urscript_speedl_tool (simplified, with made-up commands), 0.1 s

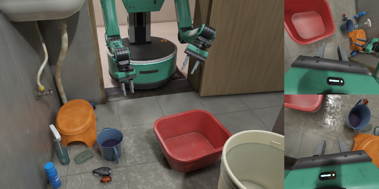R -89 665 1010, 12 95 -28, -77 -8 -63, 42. L 228 538 1022, -45 80 -39, -90 -40 20, 42. Camera 950, -1 56 83, 100 2 0

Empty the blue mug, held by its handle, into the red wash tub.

right: speedl(in_tool([0.097, 0.268, -0.069, -0.20, -0.12, -0.13]), a=5)
right: rq_move(157)
left: speedl(in_tool([0.000, 0.000, 0.000, 0.00, 0.00, 0.00]), a=5)
left: rq_move(157)
